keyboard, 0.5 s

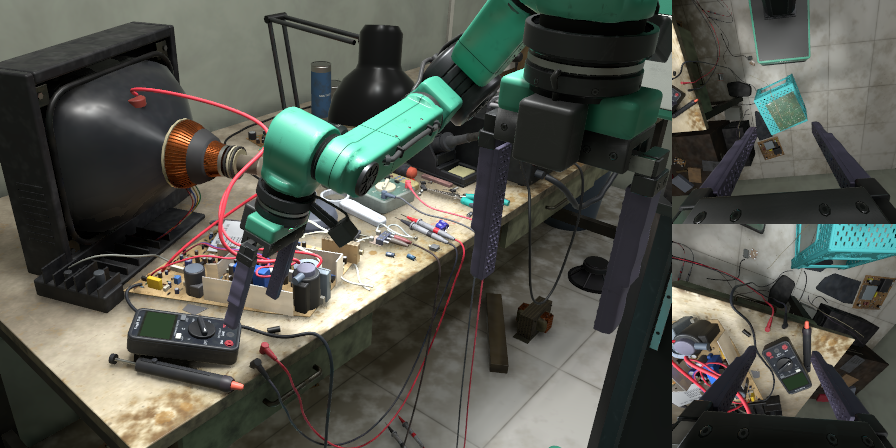R -100 486 690, -28 96 3, -48 -11 -87, 80. L 141 244 370, 0 100 0, 73 0 -68, 80. Camera 588, 0 47 88, 100 -1 0

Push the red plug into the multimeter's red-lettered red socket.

R> a2 f30 s3 i6 e18 l2
